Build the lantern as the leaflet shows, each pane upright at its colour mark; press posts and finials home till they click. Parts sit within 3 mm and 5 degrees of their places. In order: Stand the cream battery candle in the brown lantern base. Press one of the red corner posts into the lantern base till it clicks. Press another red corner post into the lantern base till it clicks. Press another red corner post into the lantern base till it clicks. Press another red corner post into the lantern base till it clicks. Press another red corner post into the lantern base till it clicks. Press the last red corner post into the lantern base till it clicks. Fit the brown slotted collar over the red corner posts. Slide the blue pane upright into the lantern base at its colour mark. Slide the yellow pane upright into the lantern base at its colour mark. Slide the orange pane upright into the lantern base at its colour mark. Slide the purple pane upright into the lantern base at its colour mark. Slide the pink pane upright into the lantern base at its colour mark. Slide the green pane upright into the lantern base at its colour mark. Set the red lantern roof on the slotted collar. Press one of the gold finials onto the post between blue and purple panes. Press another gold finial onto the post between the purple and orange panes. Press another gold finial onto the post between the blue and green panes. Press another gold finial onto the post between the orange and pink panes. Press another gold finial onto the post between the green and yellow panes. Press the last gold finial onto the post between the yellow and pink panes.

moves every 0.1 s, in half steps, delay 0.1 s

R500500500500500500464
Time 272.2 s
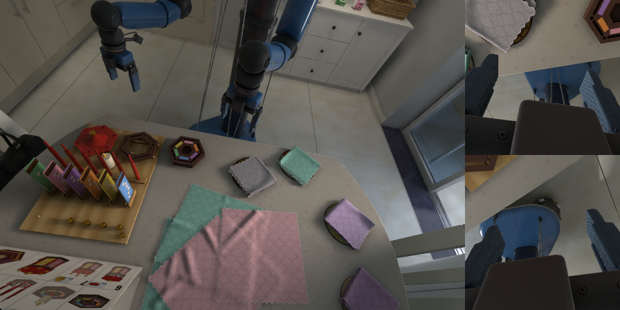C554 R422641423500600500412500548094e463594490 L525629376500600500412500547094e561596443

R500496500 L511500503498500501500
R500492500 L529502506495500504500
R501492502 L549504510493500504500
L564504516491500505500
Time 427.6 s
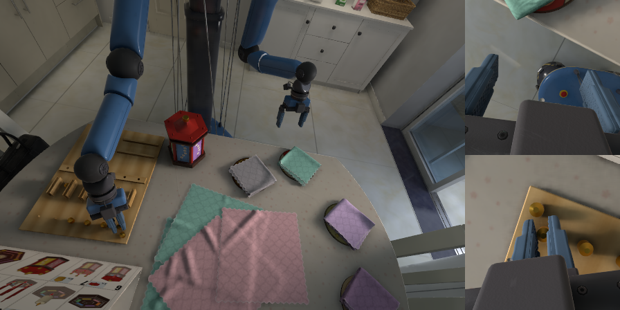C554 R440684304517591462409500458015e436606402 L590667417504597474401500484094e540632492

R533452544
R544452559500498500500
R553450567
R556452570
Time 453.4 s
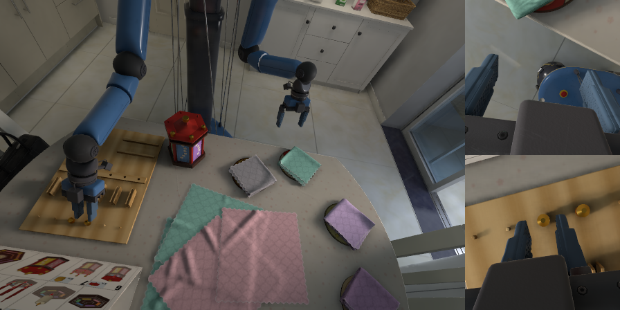C554 R414681309491587451401500517030e433618416 L590666417504597474401500484094e540632493

R496530482
R499516490
hold
hold
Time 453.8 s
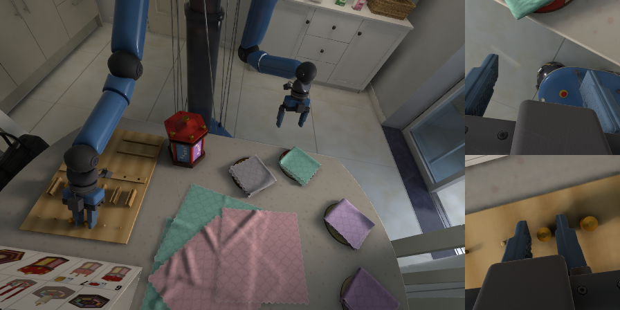C554 R414686305491587451401500517030e432614411 L590666417504597474401500484094e540632492

R501500502501500497470
hold
R500500500500500500500
hold
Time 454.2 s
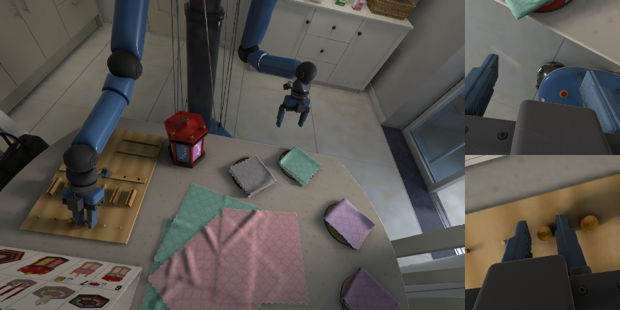C554 R414686306492587451401501517030e432614410 L590666417504597474401500484094e540632493

hold
R500498500
hold
hold
hold
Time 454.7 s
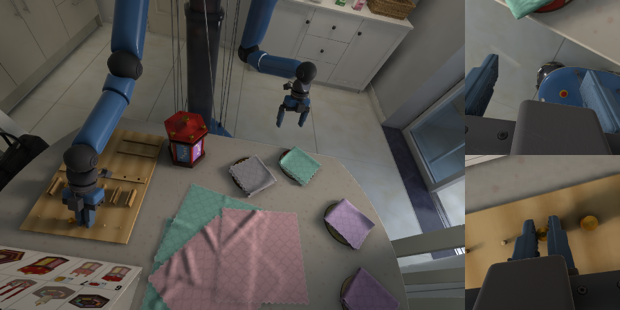C554 R414686306492587451401500517015e432614410 L590666417504597474401500484094e540632492

R500476500
R501446504
R510420512
R519406521500498500500
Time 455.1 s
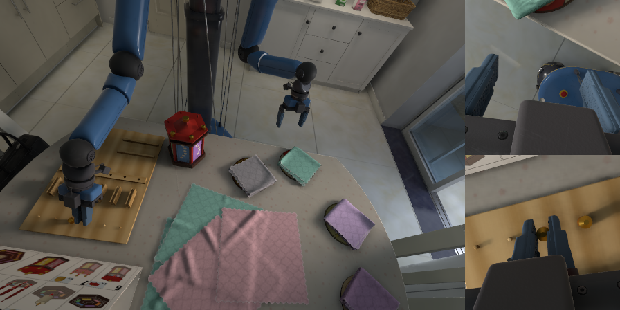C554 R414678306492587451401500517015e432615412 L590667417504597474401500484094e540632492

R529404533500496500500
R541412544500496500500
R551422555500494500500
R558432564500494500500
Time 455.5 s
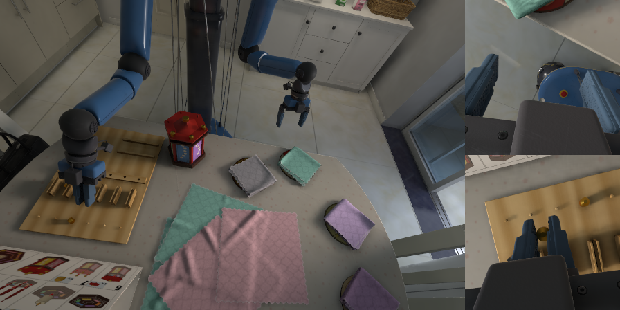C554 R422657314493586450401500514015e435621420 L590666417504597474401500484094e540632492

R563444568502494499500
R565454574502494499500
R568462577500492500500
R571468578500492500500
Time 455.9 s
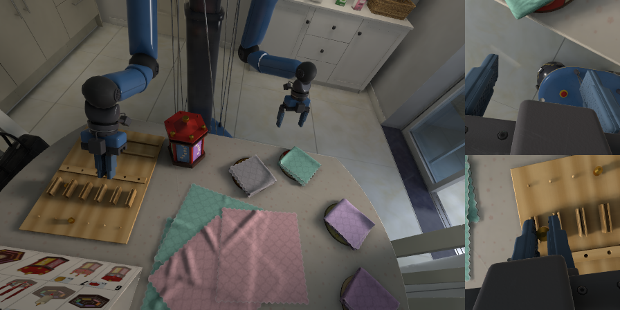C554 R435645330495586450400500510015e439626431 L590666417504597474401500484094e540632492

R571474578502492499500
R572478580502492499500
R573478580502494499500
R573478580500494500500
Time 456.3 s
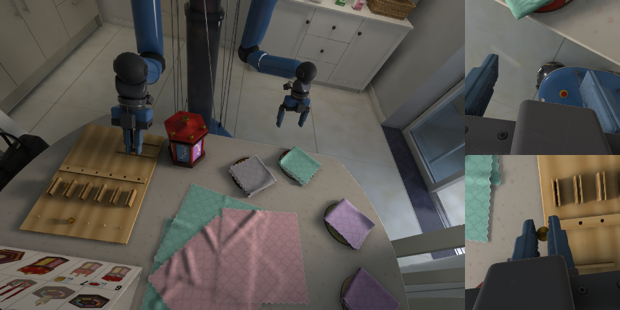C554 R451639348498587450400500504015e443630444 L590666417504597474401500484094e540632492

R573480580500492500500
R574480581502492499500
R574480581502492499500
R573480580500492500500
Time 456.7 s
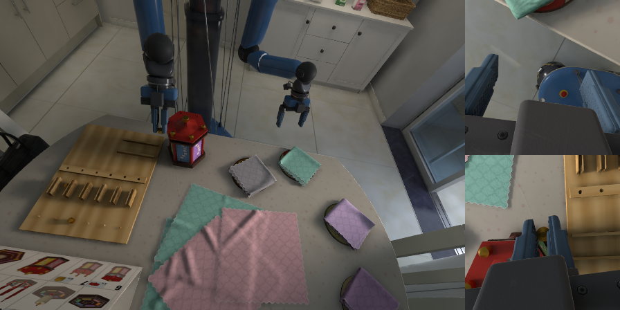C554 R469634369501587450400500498015e445632456 L590666417504597474401500484094e540632492

R573478580500492500500
R572482580502492499500
R568492575502492499500
R563506568502494499500
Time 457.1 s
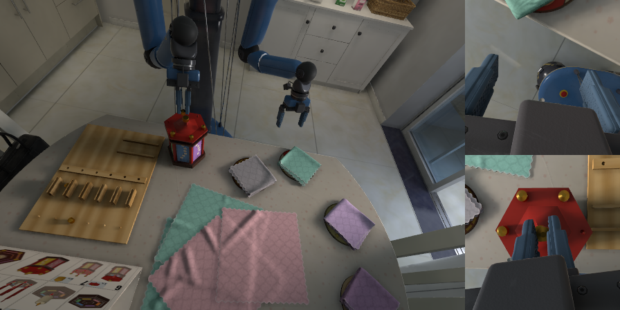C554 R484630386504587450400500492015e444633461 L590666417504597474401500484094e540632492

R550524551502496499500
R534540533500496500500
R516548518
R507546508
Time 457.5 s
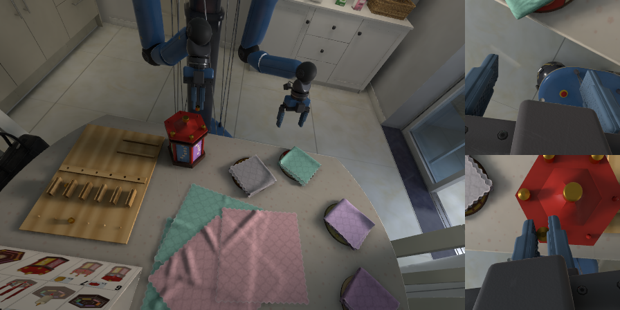C554 R491636394505587450401499490015e441633465 L590667417504597474401500484094e540632492

R503528503
hold
hold
hold
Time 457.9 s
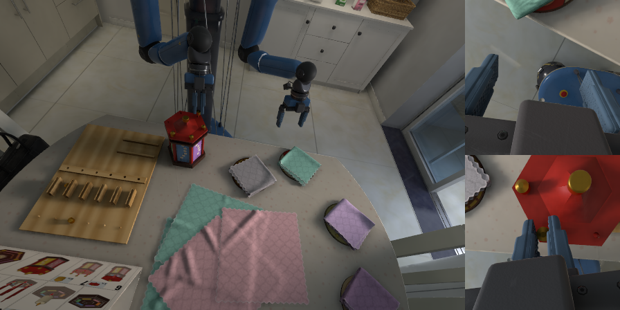C554 R492641395505587450401500490015e438633468 L590666417504597474401500484094e540632492

R500500500
hold
R498504501
R498508501
R497512499
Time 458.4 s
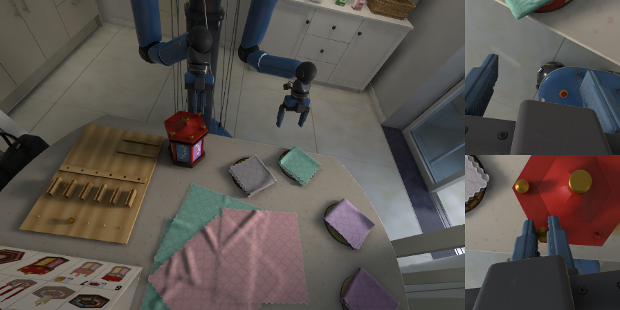C554 R492641395505587450401500490015e437633468 L590666417504597474401500484094e540632492

R500516500
R500518500
R500520500
R500524500
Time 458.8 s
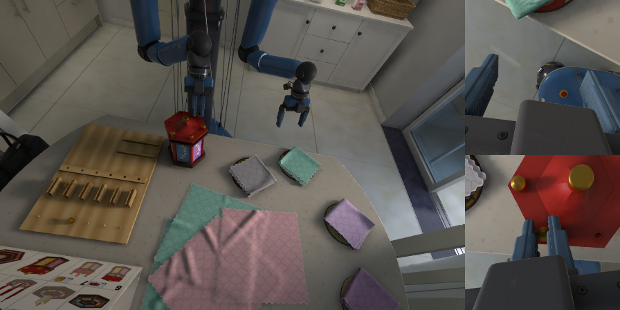C554 R491644395505586450401500490015e435632470 L590666417504597474401500484094e540632492

R500530500
R499530498
hold
hold
